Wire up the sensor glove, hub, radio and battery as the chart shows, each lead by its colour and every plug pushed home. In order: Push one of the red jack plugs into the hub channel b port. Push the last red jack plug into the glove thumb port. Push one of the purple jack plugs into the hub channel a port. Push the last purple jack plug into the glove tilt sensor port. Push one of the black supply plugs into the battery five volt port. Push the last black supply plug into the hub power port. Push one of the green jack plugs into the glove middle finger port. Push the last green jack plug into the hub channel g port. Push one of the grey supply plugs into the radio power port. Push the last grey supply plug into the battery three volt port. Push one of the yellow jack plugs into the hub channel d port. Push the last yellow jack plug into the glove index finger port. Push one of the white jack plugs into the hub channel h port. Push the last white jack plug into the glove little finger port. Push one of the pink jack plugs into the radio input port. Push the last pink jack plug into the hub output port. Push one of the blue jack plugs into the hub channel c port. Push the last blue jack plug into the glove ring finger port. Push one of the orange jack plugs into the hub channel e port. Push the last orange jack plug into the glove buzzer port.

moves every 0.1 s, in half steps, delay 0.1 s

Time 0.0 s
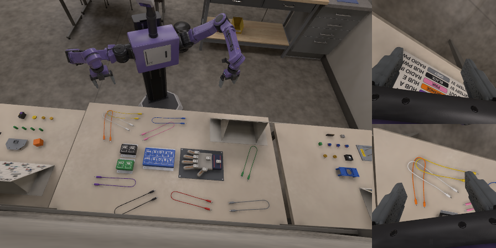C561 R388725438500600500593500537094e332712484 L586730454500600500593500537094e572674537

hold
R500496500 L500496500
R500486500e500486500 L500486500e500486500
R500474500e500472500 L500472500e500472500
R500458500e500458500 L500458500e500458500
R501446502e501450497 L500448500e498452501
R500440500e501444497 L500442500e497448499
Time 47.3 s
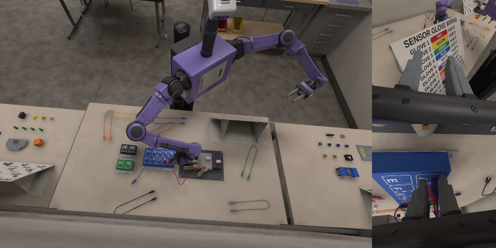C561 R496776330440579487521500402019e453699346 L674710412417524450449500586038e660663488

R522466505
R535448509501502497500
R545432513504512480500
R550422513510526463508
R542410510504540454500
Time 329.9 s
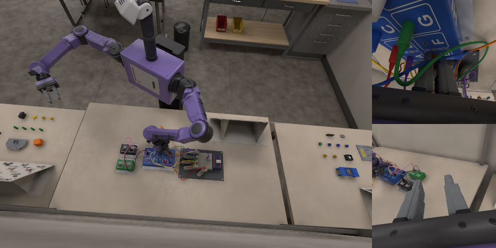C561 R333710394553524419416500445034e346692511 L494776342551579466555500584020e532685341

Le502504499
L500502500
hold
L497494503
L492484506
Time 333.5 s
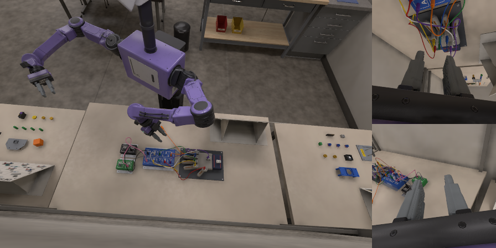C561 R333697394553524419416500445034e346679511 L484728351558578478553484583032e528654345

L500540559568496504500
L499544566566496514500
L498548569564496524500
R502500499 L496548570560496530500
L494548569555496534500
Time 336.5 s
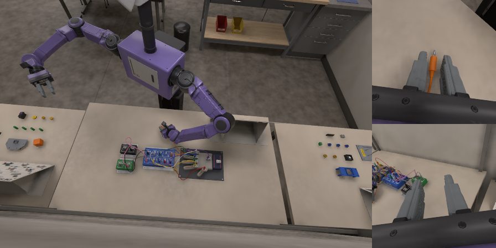C561 R333697394553525419416500445034e346679511 L476786397451561562579500562024e562693358

hold
hold
hold
L500500500500500500476
hold
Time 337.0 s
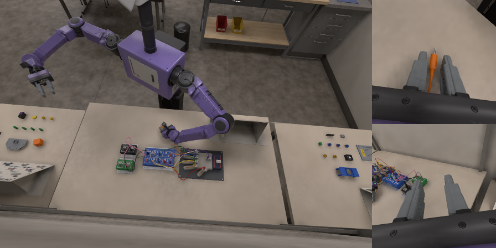C561 R333697394553524419416500445034e346679511 L476786397451561562579500562012e562694358

hold
hold
hold
hold
L498492501
L500478500500498500500
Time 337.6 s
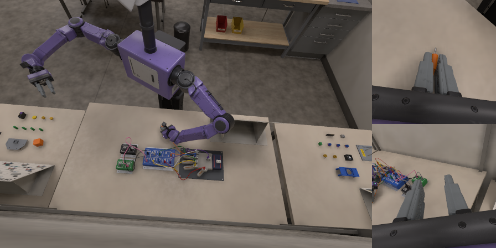C561 R333697394553524419416500445034e346679511 L476786397451561562579500562010e562693358

L504456498502494495500
L512436492506490489500
L522416486514480478500
L532402479523468468500
L542396472529456458500e572458597
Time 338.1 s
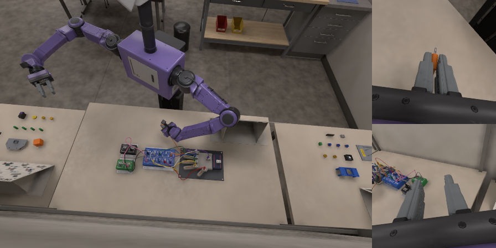C561 R333697394553524419416500445034e346679511 L479771394451563560570486570010e573686369

L551398466534450449500e564460603
L561408461537446446500e551462602
Re500498500 L568420456537444446500e538466595
L577442448537442446500
L587464441537442446500
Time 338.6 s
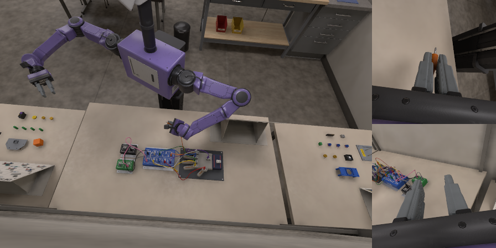C561 R333697394553524419416500445034e346679511 L495750384453568557515443581010e585677392

L597482434538442448500
L602494430538440448500
L606500428536440449500e503476521
L608502427535440447500
L608502427533438448500
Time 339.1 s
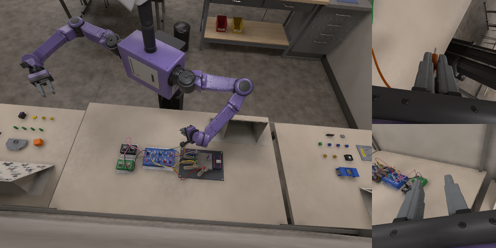C561 R333697394553524419416500445034e346679511 L516749369454570554460429558010e586673400

L605502426533438448500
L608502427534438449500
L608502427532436450500e495490478
L608502427532436450500e492492468
L606502428533436452500e491492467
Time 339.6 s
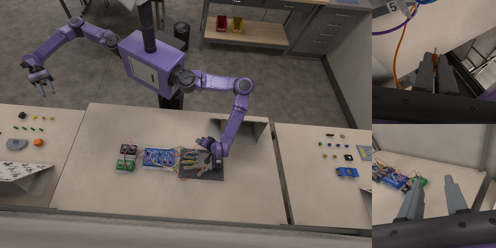C561 R333697394553524419416500445034e346679511 L541749353456574551417445508010e585671397

L605502426531434453500
L605504426531434453500
L598512431530436454500
L590524437529440456500
L572542450523448463500
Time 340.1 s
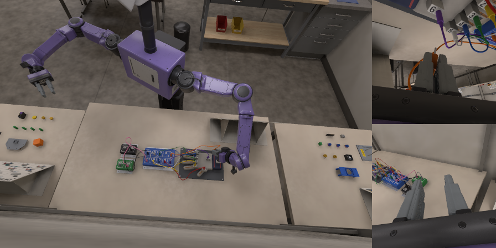C561 R333697394553524419416500445034e346679511 L564751337458577548413482454010e583673387

L555558462519456469500
L534566478512470479500
L520564486507482486500
L508548494
L503532497501496497500
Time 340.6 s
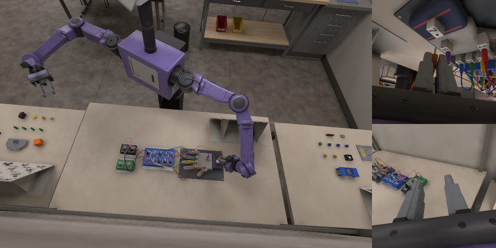C561 R333697394553525419416500445034e346679511 L572764332459579547425500434010e579679377

hold
L500506500
hold
hold
L500504500
L500510500
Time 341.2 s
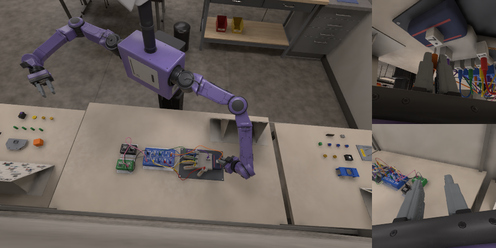C561 R333697394553524419416500445034e346679511 L572766332459579546425500434010e578680376

L500512500
L500512500
L500510500
L500510500
hold
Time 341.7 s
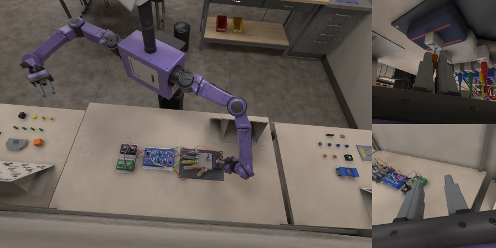C561 R333697394553524419416500445034e346679511 L572768332459578546425500434010e578681375

hold
hold
L500512500
L501520502
L501526502
L501524502
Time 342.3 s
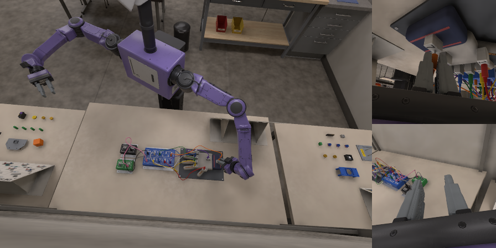C561 R333697394553524419416500445034e346679511 L572770332458578546426500433010e577682374

L501522502
hold
hold
L501506502
L501498502
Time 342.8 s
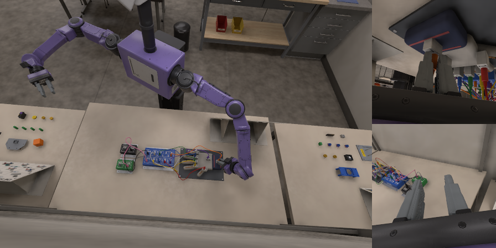C561 R333697394553524419416500445034e346679511 L571771332458578546425500433010e576682373

hold
L501496502
hold
hold
L501498502
L501500502500500500510
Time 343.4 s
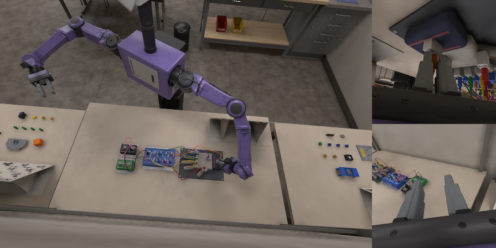C561 R333697394553525419416500445034e346679511 L571771332459579546425500434010e577682374

L501500502500500500509
hold
hold
L501500497
L503494497
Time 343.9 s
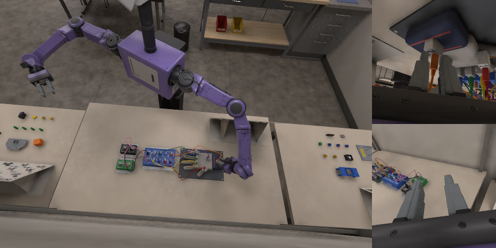C561 R333697394553524419416500445034e346679511 L572771332459579546425500434019e577682374

L507484492
L515466484
L522450475
L525436467498502501500
L524426465495504504506
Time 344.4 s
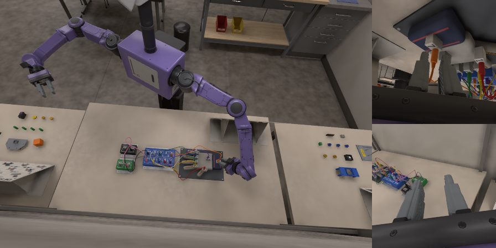C561 R333697394553524419416500445034e346679511 L575765328459579546425500434019e577681374

L515422469488506512500
L504420474480510518510
L487422482469514525500e518474536
L471424485461518531504e522470549
L455432487454520534500e526474556
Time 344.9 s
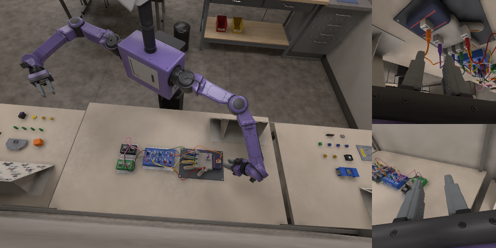C561 R333697394553524419416500445034e346679511 L576747322452580537422481441035e580677380

L442442489448522535500e526484567
L429452488444522532500e525494570
L421460490443522530500e522502567
L415464488442520526500e518508564
L414466489439520525500
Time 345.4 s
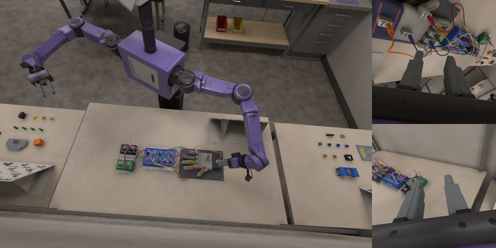C561 R333697394553524419416500445034e346679511 L561735319437577513423442472035e585675395

L414468489437518522500
L411468488437518520500
L411468488437516515500
L413468487436516514500
L414466489434514510500
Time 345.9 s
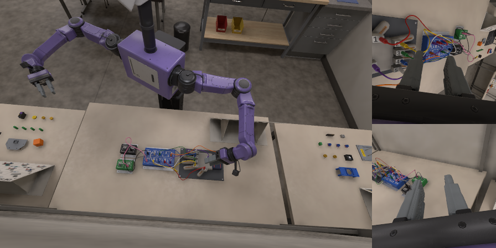C561 R333697394553525419416500445034e346679511 L539727316426566485433429520035e587682408

L414468489433512508500e498540545
L414466489432510504500
L415466488431508503500
L415466488431506498500
L416466490432504496500
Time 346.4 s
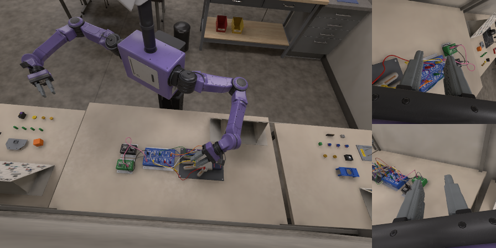C561 R333697394553525419416500445034e346679511 L522720314422551463438446557035e586692416

L416464490433502493500
L418466489432500491500
L423468491438498489500e497516497
L433472493445498490500e500502489
L450478496459498492500e504492489
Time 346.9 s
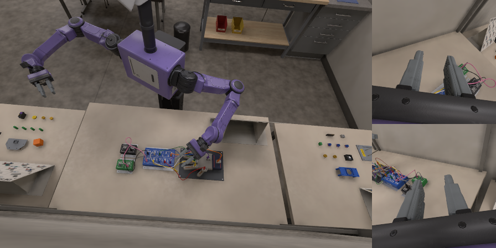C561 R333697394553525419416500445034e346679511 L503712311425532442436486575035e585697417

L468486497474498496500e501496488
L484494498488498499500
L495498498496500500500
hold
L500500500
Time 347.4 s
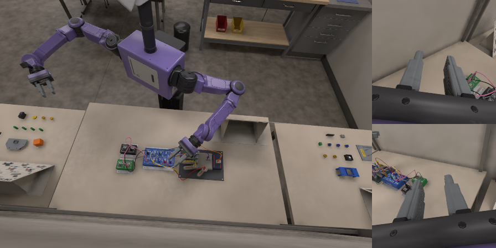C561 R333697394553524419416500445034e346679511 L498710311426524437435500576035e585697415

hold
hold
hold
hold
hold
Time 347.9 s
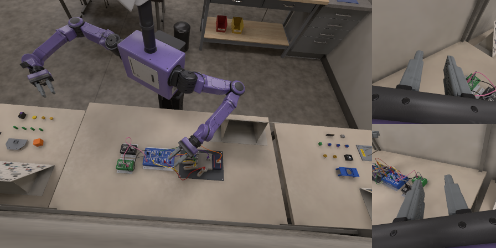C561 R333697394553524419416500445034e346679511 L498710311426524437435500576035e585697415

hold
hold
hold
hold
hold
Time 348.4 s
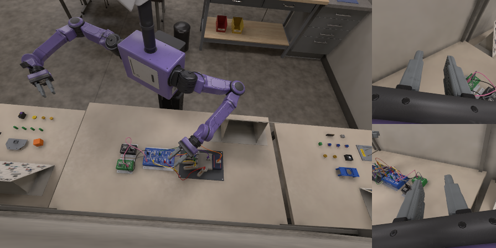C561 R333697394553524419416500445034e346679511 L498710311426524437435500576035e585697415

done
